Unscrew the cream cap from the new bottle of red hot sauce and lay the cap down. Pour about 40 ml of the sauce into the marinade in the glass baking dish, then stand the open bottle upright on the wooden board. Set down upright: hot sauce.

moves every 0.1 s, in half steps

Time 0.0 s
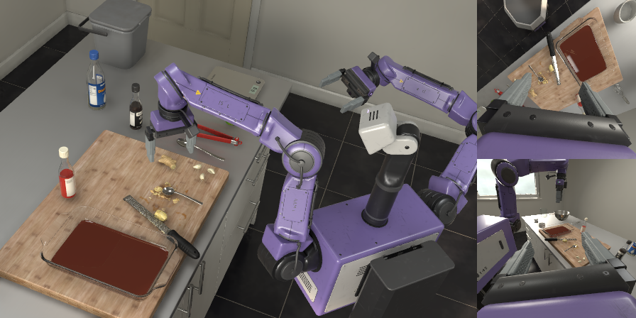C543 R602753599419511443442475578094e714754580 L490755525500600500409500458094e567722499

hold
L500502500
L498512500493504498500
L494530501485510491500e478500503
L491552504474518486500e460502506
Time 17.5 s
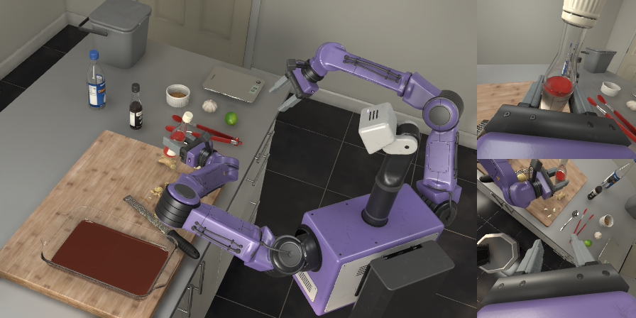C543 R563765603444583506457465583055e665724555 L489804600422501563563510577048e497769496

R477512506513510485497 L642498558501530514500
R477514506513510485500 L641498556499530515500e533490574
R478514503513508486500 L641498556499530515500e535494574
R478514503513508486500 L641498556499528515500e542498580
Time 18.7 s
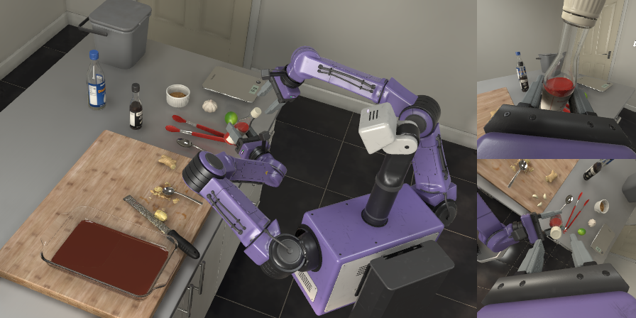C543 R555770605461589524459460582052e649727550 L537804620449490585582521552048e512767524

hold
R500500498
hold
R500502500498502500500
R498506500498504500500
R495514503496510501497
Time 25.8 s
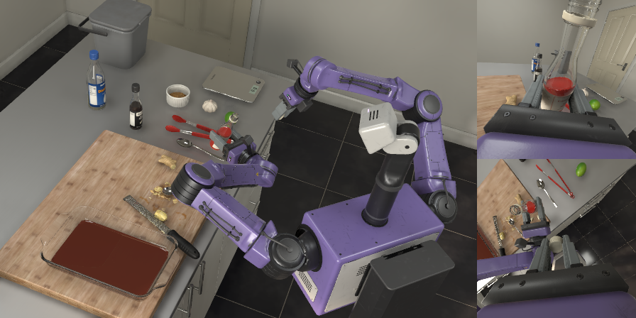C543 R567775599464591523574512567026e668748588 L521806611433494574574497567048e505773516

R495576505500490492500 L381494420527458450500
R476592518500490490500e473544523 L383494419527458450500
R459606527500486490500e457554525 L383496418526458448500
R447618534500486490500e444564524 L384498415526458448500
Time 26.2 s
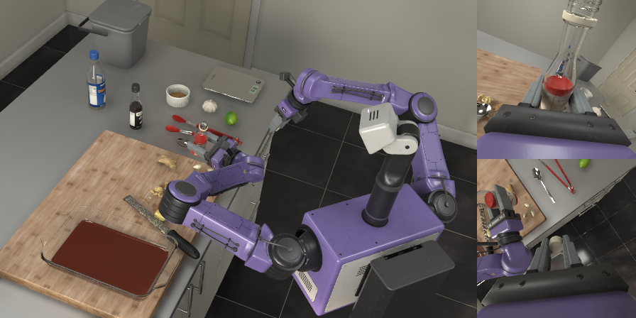C543 R565789601468592520570509571026e665755592 L502805598418506557553468579048e497777503

R439624538501484489500e434566518 L386500415524458449500
R438626540501484489500e431570513 L390500412524458449500
R436626542501484489500e425574506 L394502411524458449500
R436628542500484490500 L399504407526458448500
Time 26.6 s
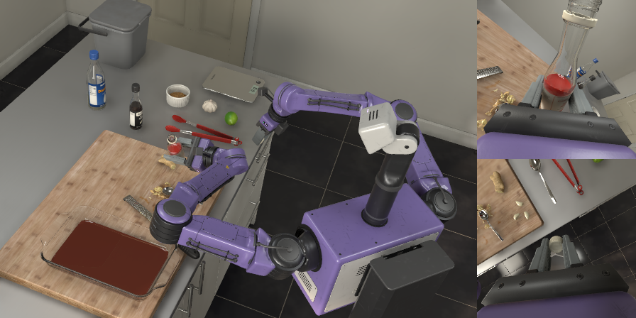C543 R555809607472594518564505577026e654766594 L484805584411525539521446582048e493779489

R434628543500482490500 L402508405526458448500
R436624540500482490500 L406512402526458448500
R440620540500484490500 L411516398524458449500
R448610533501488494500 L413520398524458449500
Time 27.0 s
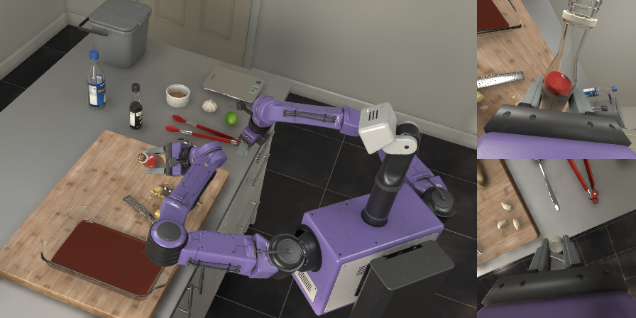C543 R544830614477596514556502583026e640778592 L468807568414546524485434574048e493782474

R459600527e439566472 L417524399525458451500
R474584519e460554481 L420530400525458451500
R486570512e481544490 L423532404525460451500
R495550505 L430532414522464455500
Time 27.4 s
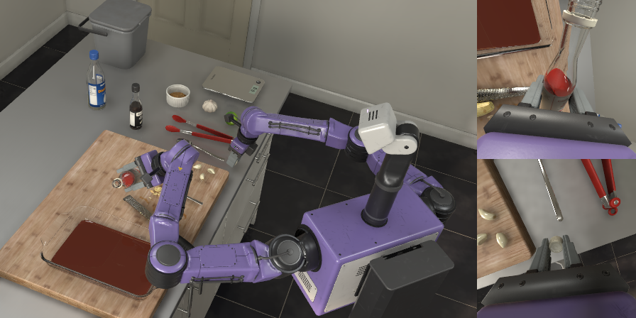C543 R539845617478597513554501584026e632787588 L454812552426566513451434557048e494787462

R498534500500500500518 L441528426520470462500
L458522445516476471500
L472514462510484481500
R502490501 L485506481505490488500
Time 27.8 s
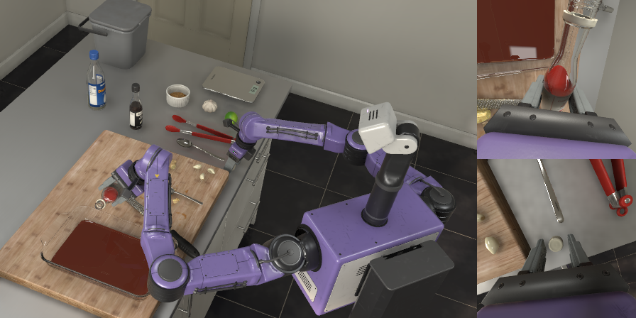C543 R538849617478597513554501584044e631790587 L446816542438578510431440541048e496789456

R506472501
R517444492503500503500
R529422483506500509500
R548406470510500516500e593436551
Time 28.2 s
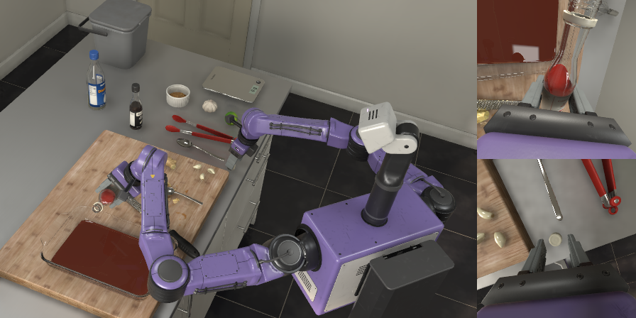C543 R540843616477596515554500584044e635785590 L444817541440579509429442540048e496789455

R563404462514500523500e616436554
R568414457514500525500e618442545
R564428460514500523500e605454532
R550448467510500516500 L502498500
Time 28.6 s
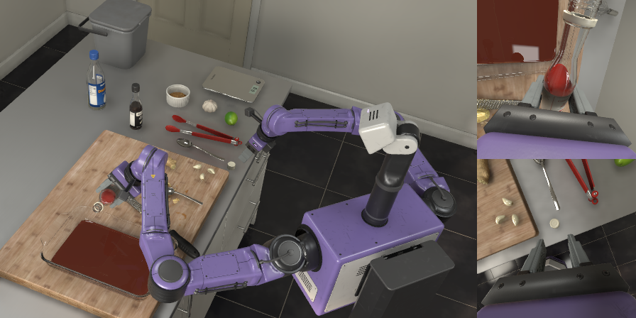C543 R550828610465591522554500584044e653775597 L445817541440579509429442540048e496790455

R534464477507500511500
R518480487
hold
hold
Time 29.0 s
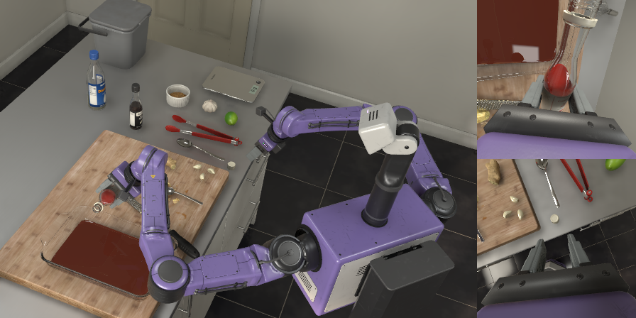C543 R554824607460588525554500584044e660772599 L445817541440579509429442540048e496790455

hold
L503500503510500500500
L504502507520500497500
L504506509534500496500
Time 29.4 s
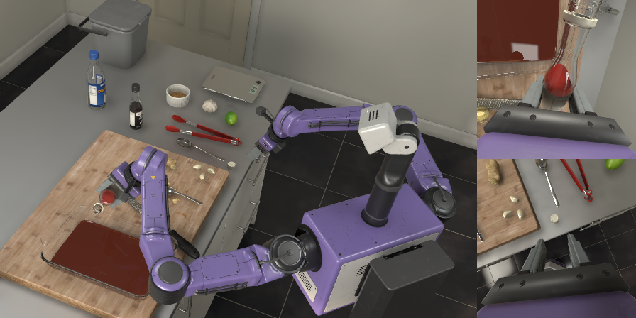C543 R554824607460588525554500584044e660772598 L445817542440579513429440537048e496790454

R502500500 L505508511542500494500
L504510509546500493500
L502508510548500492500
L502502510548502492500
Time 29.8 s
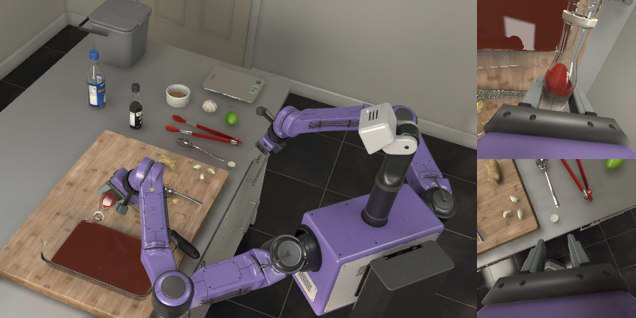C543 R554824607460588525554500584044e660772599 L445819543443576531427436522048e499795447

L502492508548502492500
L503482505547500490500e527524458
L502474501547500490500
L501470498547500490500
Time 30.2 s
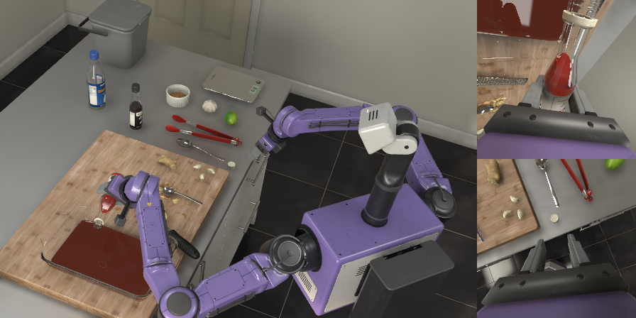C543 R554824607460588525554500584044e660772599 L445817544447568550423436505048e503799440

L501468496548500492500
L500468492546500493500
L499472488546500493500
L499476488537500493500
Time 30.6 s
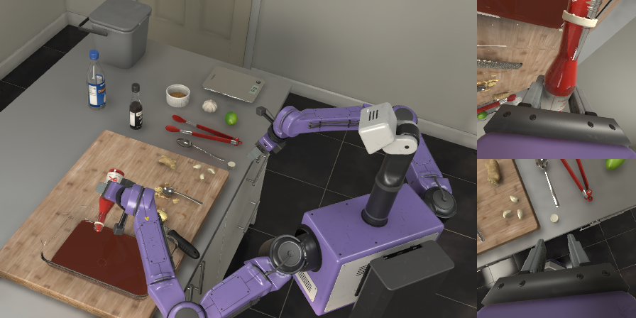C543 R554824607460588525554500584044e660772599 L445813543450555567421440489048e509805434

L500482490530500495500
hold
hold
hold
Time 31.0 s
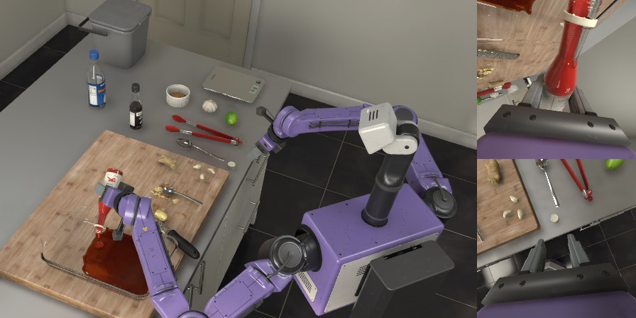C543 R554824607460588525554500584044e660772599 L445811542451547573419444482048e512808432

hold
hold
hold
hold
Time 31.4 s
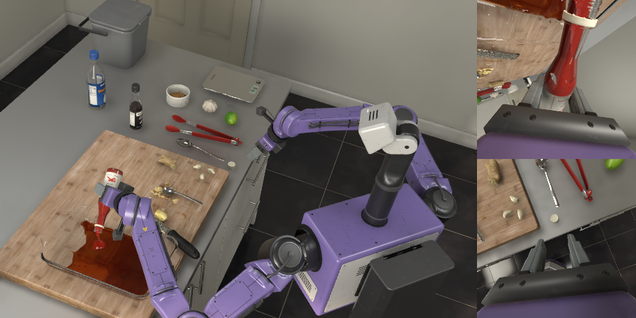C543 R554824607460588525554500584044e660772599 L445811542451547573419444482048e512808432

hold
hold
hold
hold
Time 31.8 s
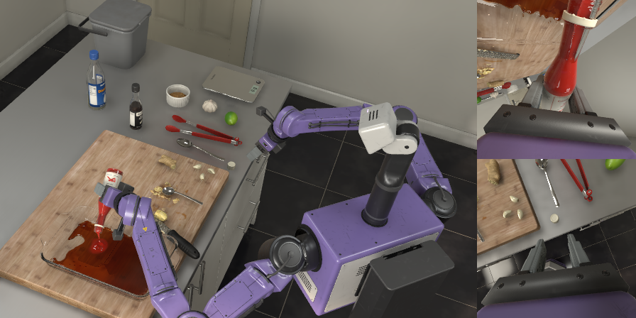C543 R554824607460588525554500584044e660772599 L445811542451547573419444482048e512808432

hold
hold
hold
hold
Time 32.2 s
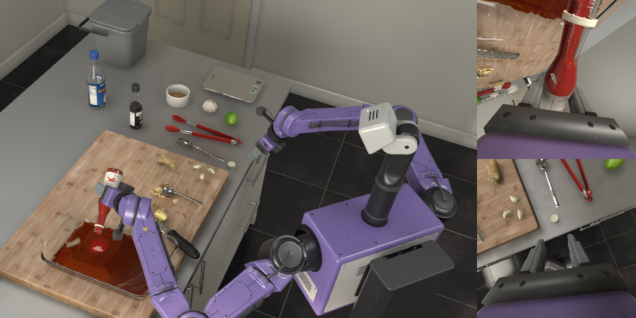C543 R554824607460588525554500584044e660772599 L445811542451547573419444482048e512808432

hold
hold
hold
hold
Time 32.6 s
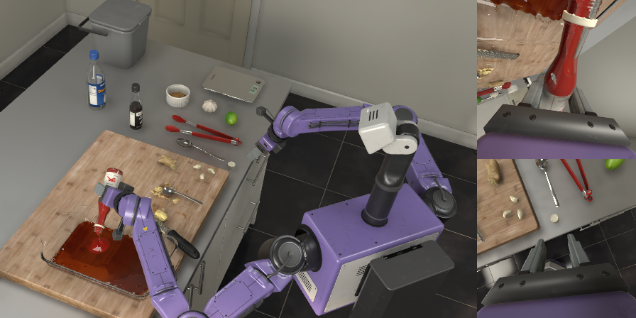C543 R554824607460588525554500584044e660772599 L445811542451547573419444482048e512808432

hold
hold
hold
hold
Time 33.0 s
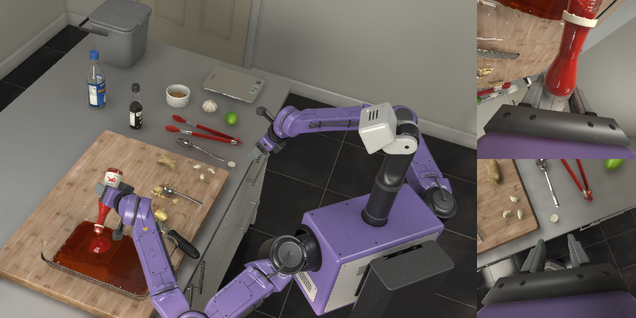C543 R554824607460588525554500584044e660772599 L445811542451547573419444482048e512808432

hold
hold
hold
hold
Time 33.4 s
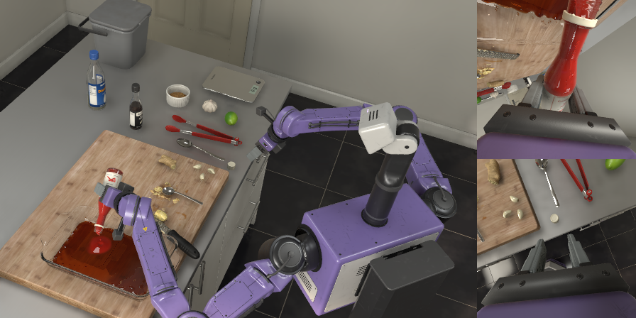C543 R554824607460588525554500584044e660772599 L445811542451547573419444482048e512808432

hold
hold
hold
hold
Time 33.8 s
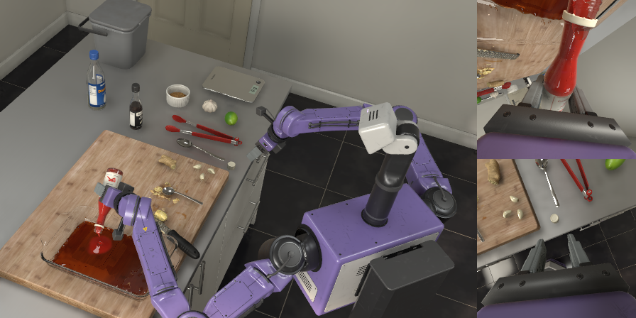C543 R554824607460588525554500584044e660772599 L445811542451547573419444482048e512808432

hold
hold
hold
hold
